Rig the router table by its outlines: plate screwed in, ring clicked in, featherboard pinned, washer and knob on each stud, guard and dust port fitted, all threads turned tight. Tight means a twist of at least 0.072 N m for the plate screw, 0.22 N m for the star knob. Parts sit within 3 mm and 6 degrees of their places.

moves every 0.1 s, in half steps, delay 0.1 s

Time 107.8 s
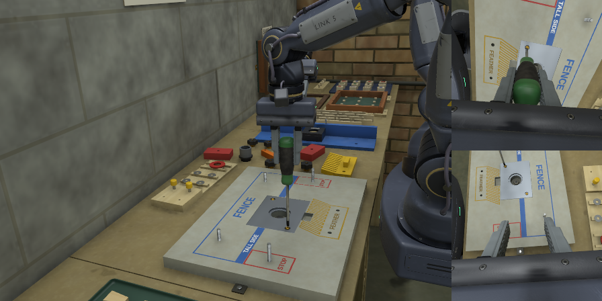C520 R540570512471574439410501544048e629497538 L526581440500600498403501523029e576493388

L500498500500388502500
L500498500500388500500
L502498500502386500500
L502498498500384500500
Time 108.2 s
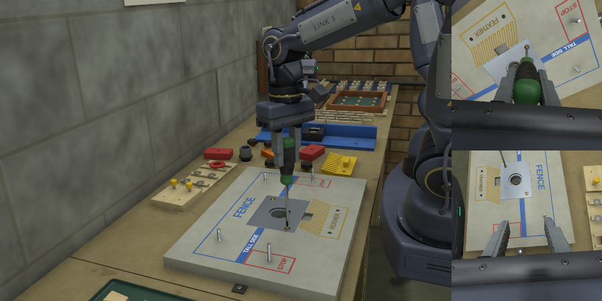C520 R540570512471574439410501544048e629497538 L526581440501600499418500443029e576493389

L502500498500384500500
L502500500500386500500
L502498500500388500500
L502498498500386500500
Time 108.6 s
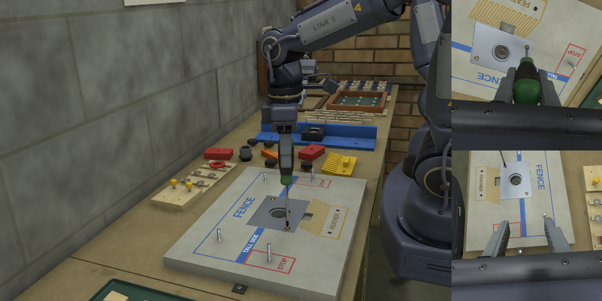C520 R540570512471574439410501544048e629497538 L526581440502600500490500401029e576493389

L502498498500388500500
L502498498500386502500
L502498498500388502500
L502500498500392500500
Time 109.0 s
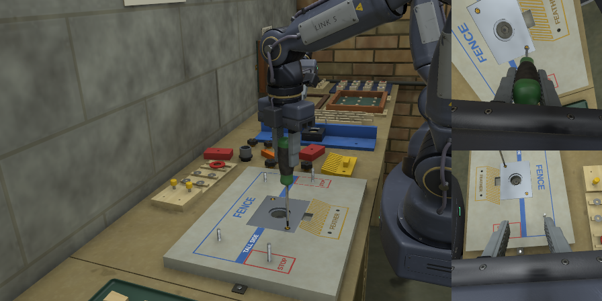C520 R540570512471574439410501544048e629497538 L526581440501600501568500427029e577493388

L502508500502432500500
L502514500500484500500
L502510500500544500500
L502506500500590500500
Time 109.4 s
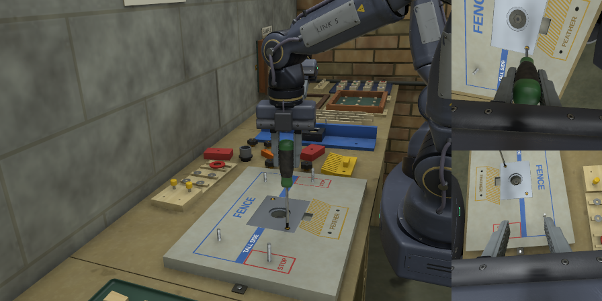C520 R540570512471574439410501544048e629497538 L526582440500600501595500468029e577493389

L502508500500612500500
L502508498502614500500
L502508498502616500500
L502508500500616500500
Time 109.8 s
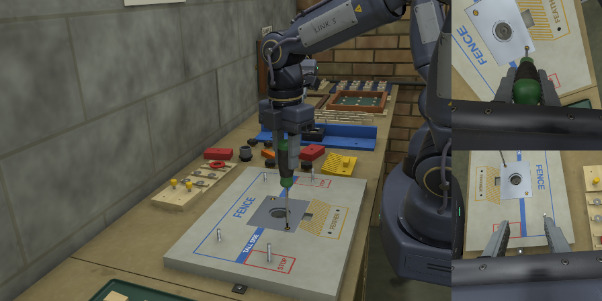C520 R540570512471574439410501544048e629497538 L526582440501600501548500412029e576493389

L502508500500616500500
L502508500502616500500
L502508498502616500500
L502508500500616500500
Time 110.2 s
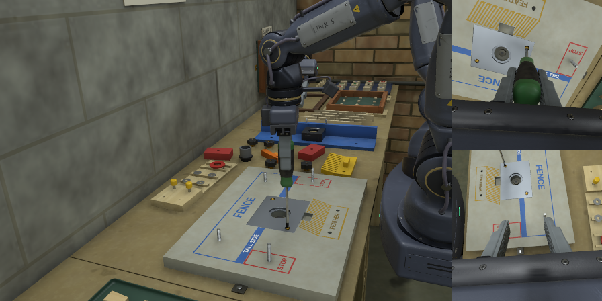C520 R540570512471574439410501544048e629497538 L526582440502600499465500406029e576493389

L502508500500614500500
L502508500502618500500
L504508498502614500500
L504508498502616500500
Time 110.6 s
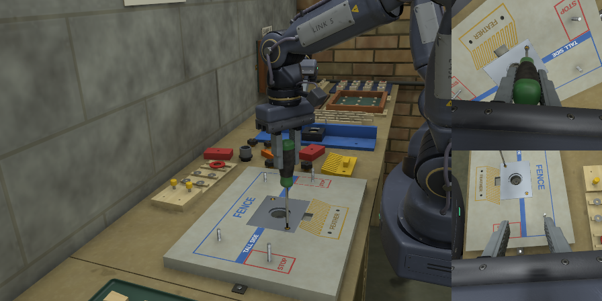C520 R540570512471574439410501544048e629497538 L526582440501600498406500465029e575493389

L502508498502618500500
L502508500500618500500
L502508500500616500500
L502508498502616500500
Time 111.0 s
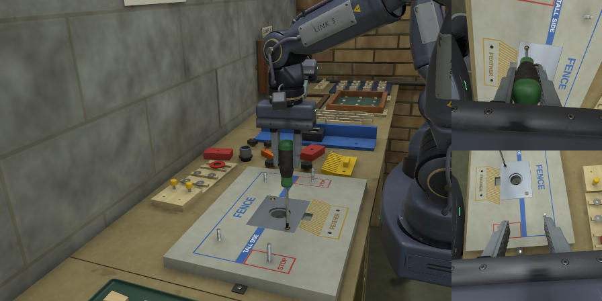C520 R540570512471574439410501544048e629497538 L526582440500600498412501548029e575493389

L504508498502614500500
L504508498500616500500
L502508500500616500500
L502508498500608500500
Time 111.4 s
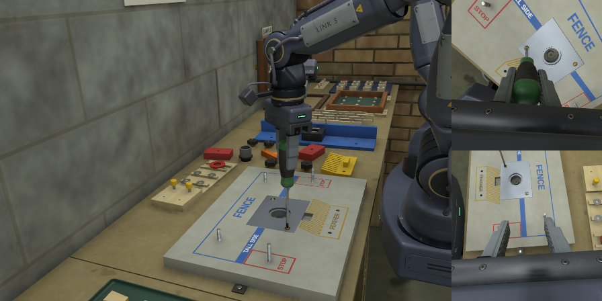C520 R540570512471574439410501544048e629497538 L526582440498600499479501598029e576493388

L502508498502568500500
L502508498502526500500
hold
hold
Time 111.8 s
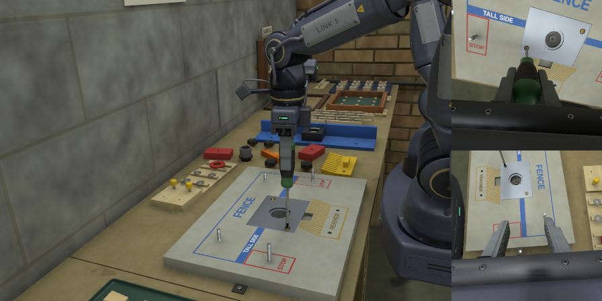C520 R540570512471574439410501544048e629497538 L526582440498600500529500596029e577493388

L502498500
L502490500500492500500
L502490500500454500500
L504494500500412500500
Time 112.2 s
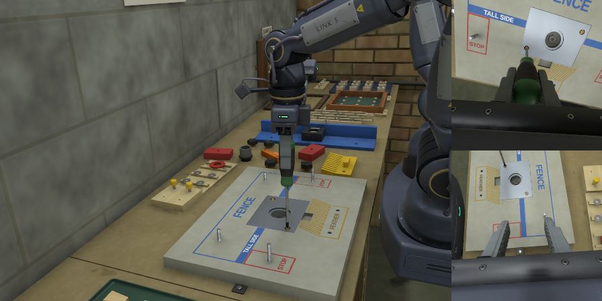C520 R540570512471574439410501544048e629497538 L526581440499600500523501597029e577493388

L502498498500392500500
L502498498500388500500
L502498500500386500500
L502498500500386500500
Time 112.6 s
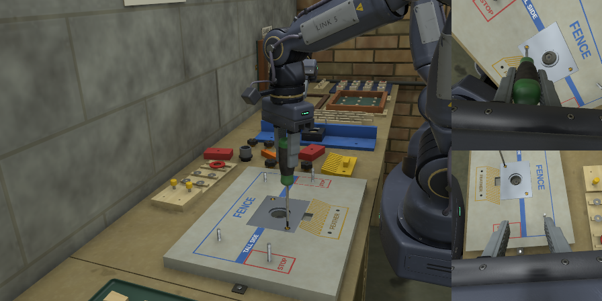C520 R540570512471574439410501544048e629497538 L526581440499600499445500584029e577493388

L502498500500388500500
L502500500500386500500
L502500500500386500500
L502498498500384500500
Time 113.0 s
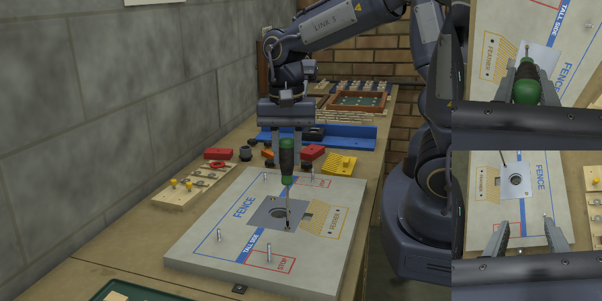C520 R540570512471574439410501544048e629497538 L526581441500600499401501514029e576493388

L502498498500386500500
L500498500500388500500
L500498500500386500500
L502500500500384500500
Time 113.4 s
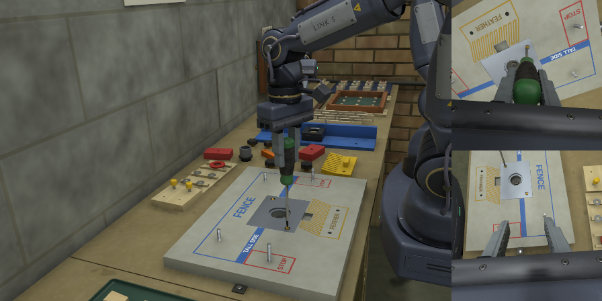C520 R540570512471574439410501544048e629497538 L526581441501600499425500434029e576493389

L502500500500388500500
L502498498500386500500
L502498498500384500500
L502498498500384500500
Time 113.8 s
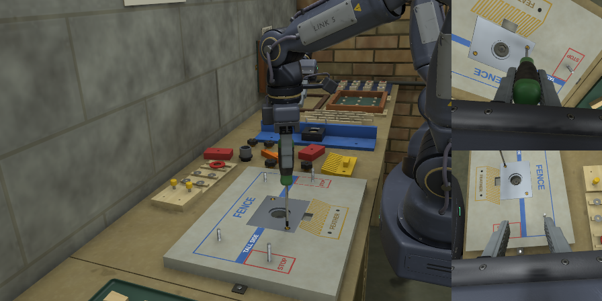C520 R540570512471574439410501544048e629497538 L526581440502600500501500400029e576493389

L502498500500388500500
L502498500500386500500
L502498498500388500500
L502500498500394500500
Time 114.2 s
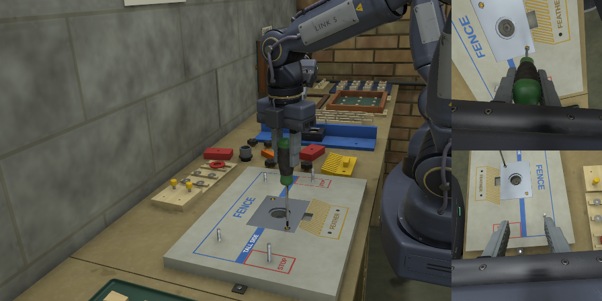C520 R540570512471574439410501544048e629497538 L526581440501600501576500435029e577493388

L502508498500434502500
L502514500500484502500
L502512500500544500500
L502508500500590500500
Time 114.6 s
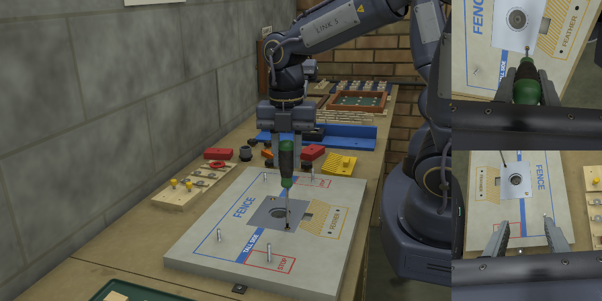C520 R540570512471574439410501544048e629497538 L526582440500600501593500464029e577493388

L502508500500610500500
L502508498502614500500
L502508498502614500500
L502508500500614500500
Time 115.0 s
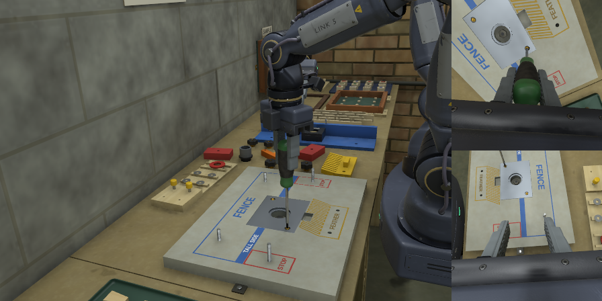C520 R540570512471574439410501544048e629497538 L526582440501600501539500408029e576493389

L502508500500618500500
L502508500500614500500
L502508500500616500500
L502508498502618500500
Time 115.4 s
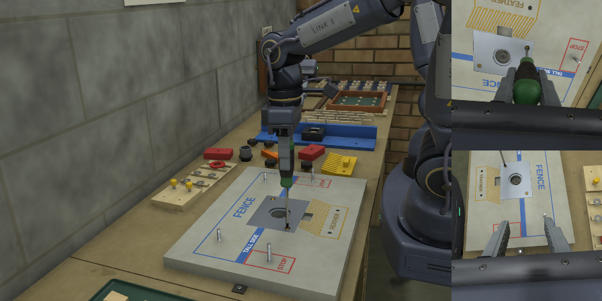C520 R540570512471574439410501544048e629497538 L526582441502600499455500411029e575493389

L502508498502614500500
L502508500500614500500
L502508500500614500500
L502508498502618500500
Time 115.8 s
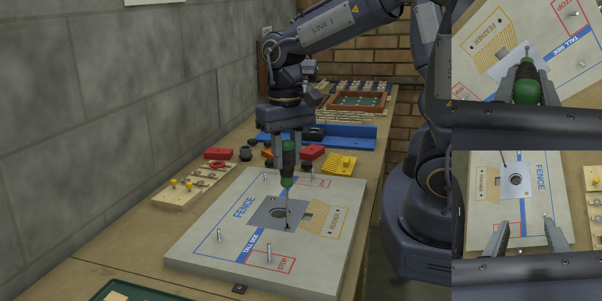C520 R540570512471574439410501544048e629497538 L526582441501600498403500474029e575493389

L502508498502616500500
L502508500502616500500
L502508500502616500500
L504508500502616500500
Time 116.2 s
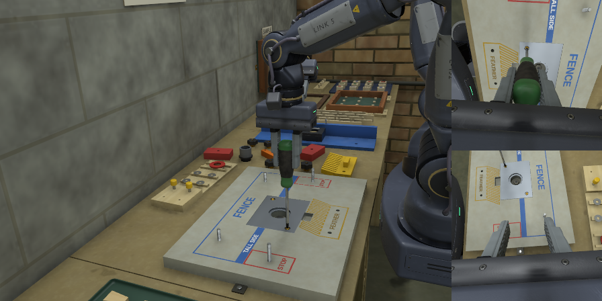C520 R540570512471574439410501544048e629497538 L526582440500600498418501557029e575493389

L504508498502616500500
L502508498502616500500
L502508500502618500500
L502508500500606500500
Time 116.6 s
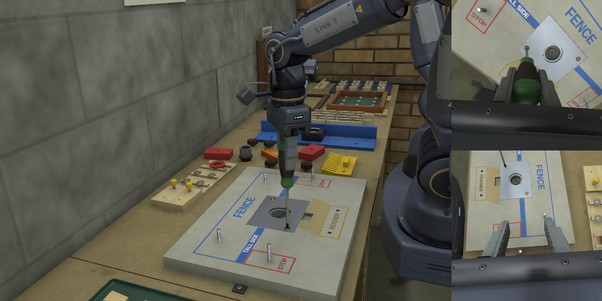C520 R540570512471574439410501544048e629497538 L526582440499600499489501599029e576493388

L502508500502570500500
L502508498502526500500
hold
hold
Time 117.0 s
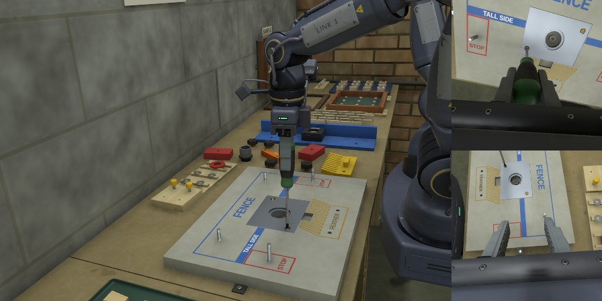C520 R540570512471574439410501544048e629497538 L526582440498600500529501596029e576493388

L502500500
L502492500500492500500
L502490500500454500500
L504494500500412502500
L504498498500392502500
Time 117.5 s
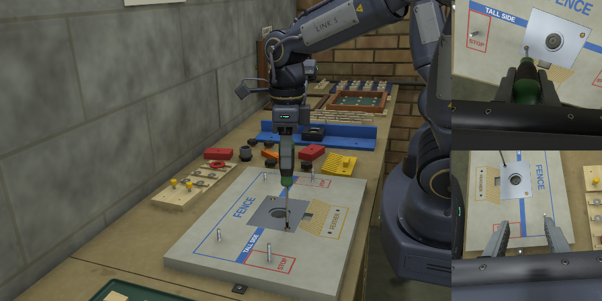C520 R540570512471574439410501544048e629497538 L526581440499600500515501599029e577493387

L502498498500388500500
L502498500500386500500
L502498500500386500500
L502498500500388500500
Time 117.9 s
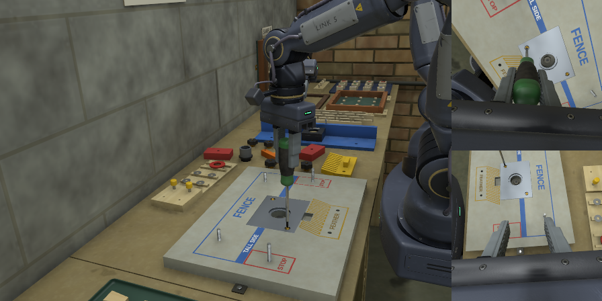C520 R540570512471574439410501544048e629497538 L526581440499600498436501577029e576493388

L502500500500386500500
L502500500500386500500
L502498498500386500500
L500498498500388500500
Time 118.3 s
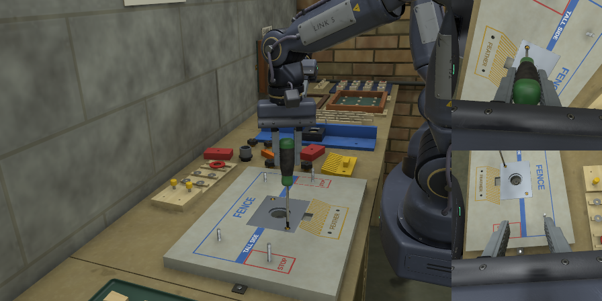C520 R540570512471574439410501544048e629497538 L526581440501600498400501502029e576493389

L500498500500386502500
L502498500500386502500
L502498500500386500500
L502500498502384500500
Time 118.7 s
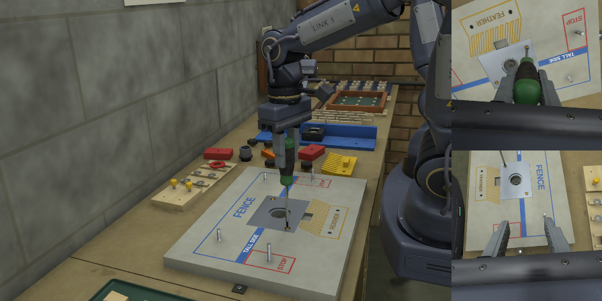C520 R540570512471574439410501544048e629497538 L526581440501600499432500427029e576493389

L502500498500386500500
L502498500500386500500
L502498500500386500500
L502498498500386500500
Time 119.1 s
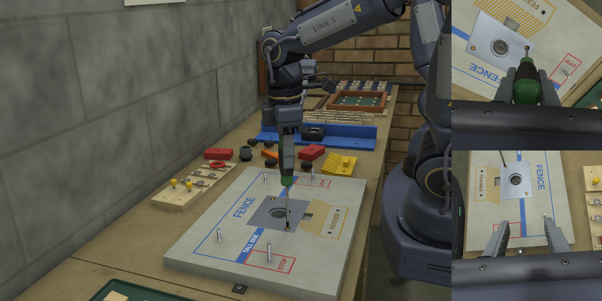C520 R540570512471574439410501544048e629497538 L526581440502600500512500401029e576493389

L502498498500386500500
L502498498500386502500
L502500498500394502500
L502508500500434500500
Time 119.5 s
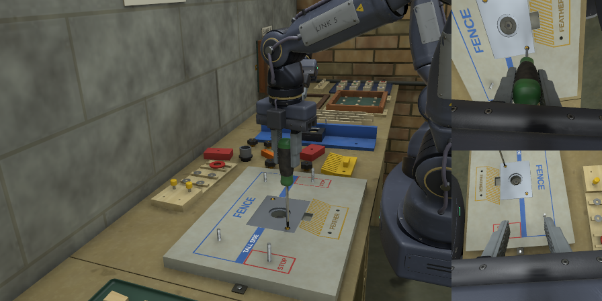C520 R540570512471574439410501544048e629497538 L526581440501600501583500444029e577493388

L502514500500486500500
L502512500500544500500
L502508498500590500500
L502508498500610500500
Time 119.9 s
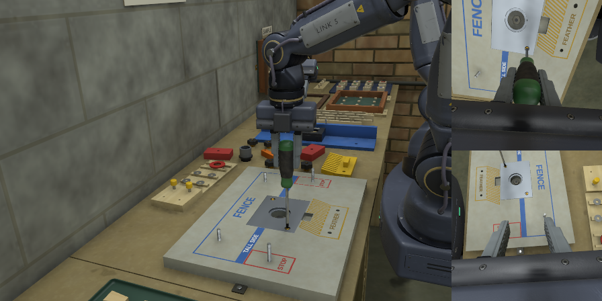C520 R540570512471574439410501544048e629497538 L526582440500600501590500457029e577493388

L502508498500616500500
L502508500500618500500
L502508500500614500500
L502508498502614500500
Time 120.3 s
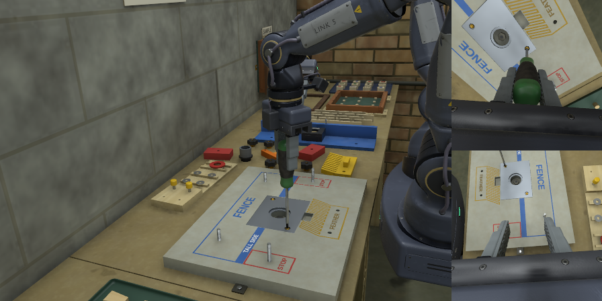C520 R540570512471574439410501544048e629497538 L526582440501600500528500404029e576493389

L502508498502612500500
L502508500500596500500
L502508500500580500500
L502508500502572500500
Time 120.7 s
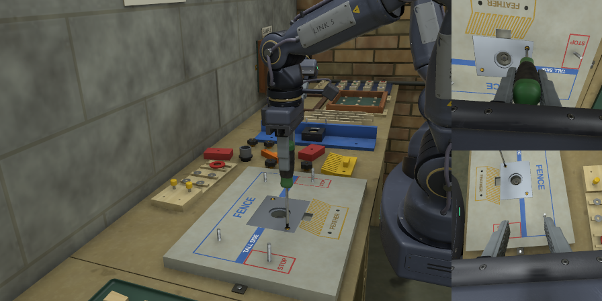C520 R540570512471574439410501544048e629497538 L526582440502600499451500413029e575493389

L502508498502570500500
L502508500502570500500
L502508500500568500500
L502508500500544500500
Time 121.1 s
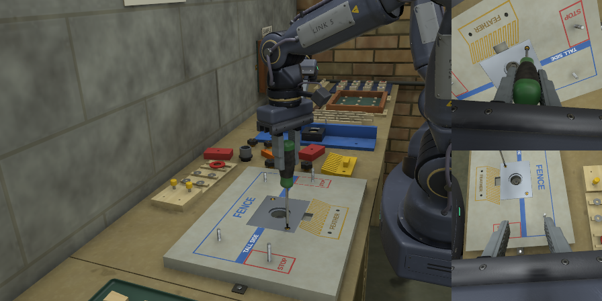C520 R540570512471574439410501544048e629497538 L526582440501600498414500449029e575493389

hold
L502508498502506500500
hold
hold
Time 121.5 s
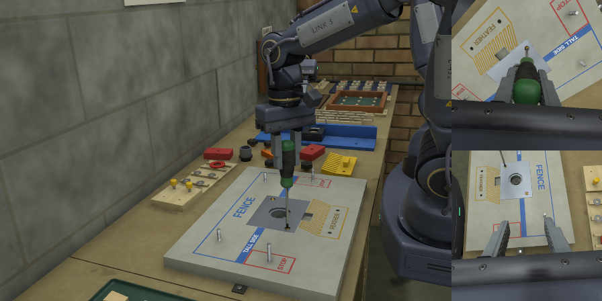C520 R540570512471574439410501544048e629497538 L526582440501600498406500466029e575493389

L502490500
L502472504502500498500
L504454526508486486500
R504496496 L507452554515468472500
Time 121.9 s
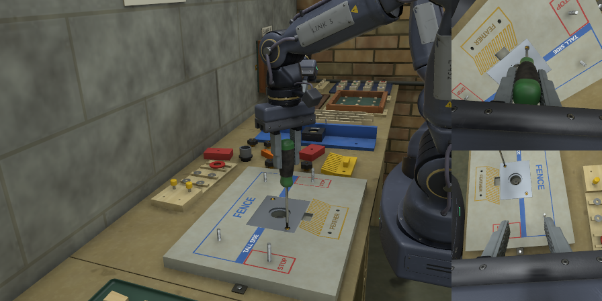C520 R540570512471574439410501544048e629497538 L526580441502600499406501466029e575493389

R494494484 L504468588527450456500
R485490468 L500480614539436449500
R475482444 L496486622549430451500
R469476423e476502498 L494486620553430457500
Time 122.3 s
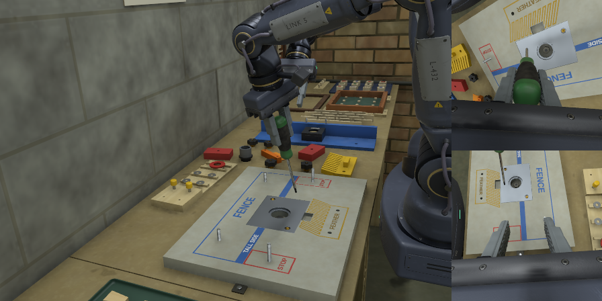C520 R538569509471574439410501544048e628497538 L527573459527594522428535440029e566495395

R467492417 L494486590543446471500
R467512421 L495490560530464483500
R473532438 L497496528516482492500
R481542454
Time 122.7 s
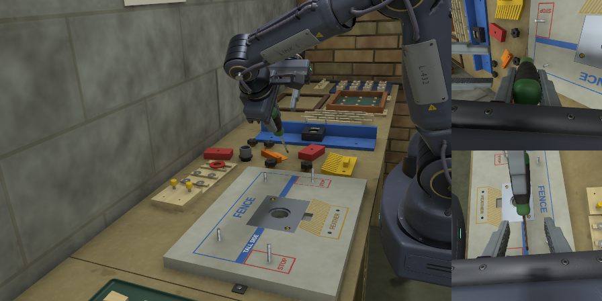C520 R530567492471574439410501543048e621497537 L525570479531573561468568435029e561496396

R489538468
R492526478500500502460
R496514488500500502460
R502504496500500500460
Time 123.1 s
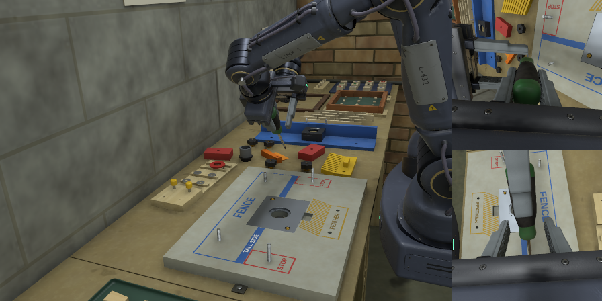C520 R527575484471574439410500543048e613499536 L525570480531571563470570435029e561496395

hold
R502498500500500500461
hold
hold
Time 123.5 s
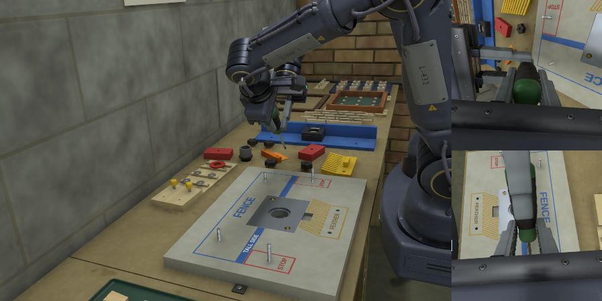C520 R526576483471574439410500543026e613500536 L525570480530571563470570435029e561496395

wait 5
L504498502
hold
hold
hold
B500496500
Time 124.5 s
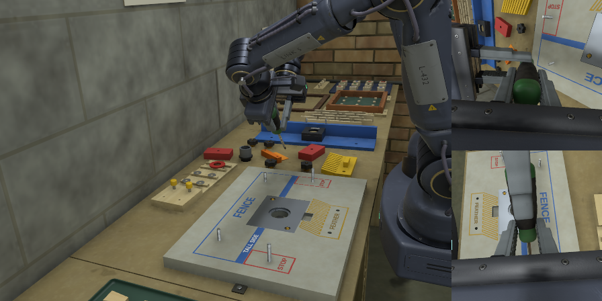C520 R526576483471574439410500543026e613500536 L525570480530571563470570435029e561496395

B500485500
B500469500
B501455501
B501448501
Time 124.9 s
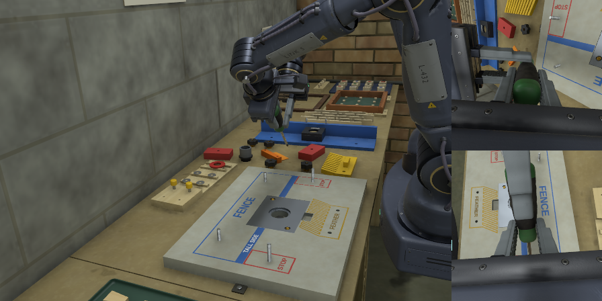C520 R530576491471574439410500543026e616500542 L529570488530571563470570435029e564496401

B501448501
B501456500
B501466500
B500483500
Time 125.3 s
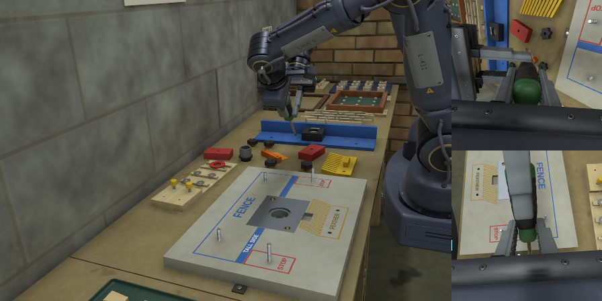C520 R539576511471574439410500543026e624500562 L538570508530572563470570435029e573496421

hold
hold
hold
hold
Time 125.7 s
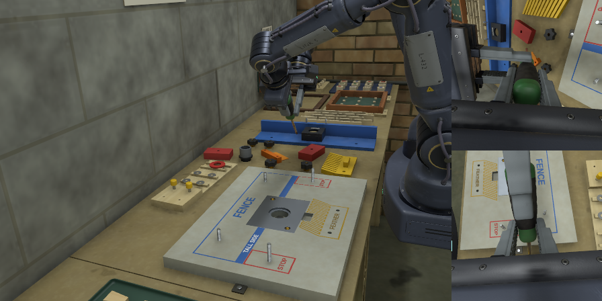C520 R540576512471574439410500543026e626500566 L539570509530571563470570435029e575496425

hold
hold
hold
R502498500 L502498500500500500521
hold
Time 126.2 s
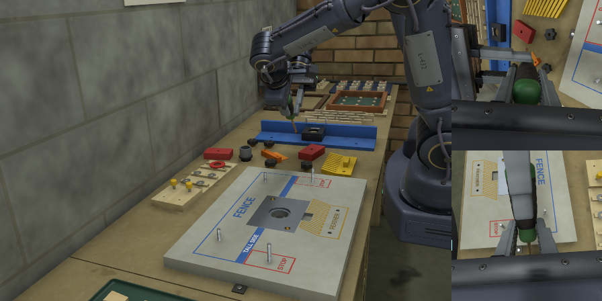C520 R540576513471574439410500543026e626500566 L539570510530571563470570435029e575496425

hold
R502500498 L502500498
hold
hold
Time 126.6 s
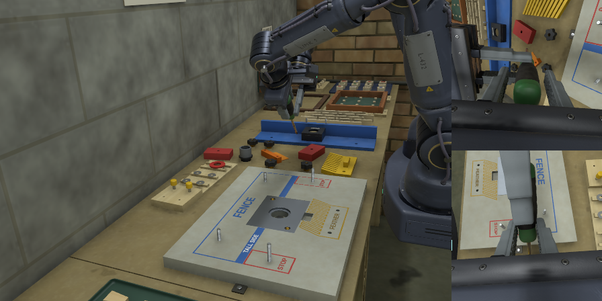C520 R540576513471574439410500543026e626500566 L539570510530571563470570435050e575496425

L500496498
L496484488
L490470474
L485454460
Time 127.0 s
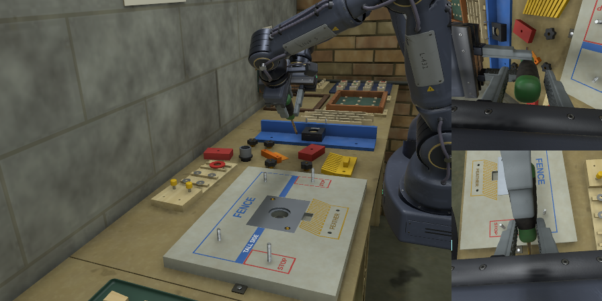C520 R540576513471574439410500543026e626500566 L538568508530571563470570435050e575496424

L483446454
L485454466498500502500
L484472484494504504514
L470504497482510508500
